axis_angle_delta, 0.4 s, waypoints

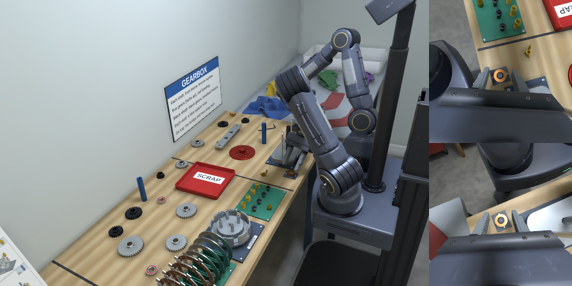R 271 -265 54, -62 22 -76, 33 94 0, 50. L 270 75 54, 19 53 -83, 94 -33 0, 50. Base. Camera -97 1165 860, 47 -71 -52, -86 -51 -9

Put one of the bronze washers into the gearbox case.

right position: 0.1 -0.1 -3.0; rotation: 0.07 0.09 -0.99 0.5
left position: 0.0 -0.2 -3.0
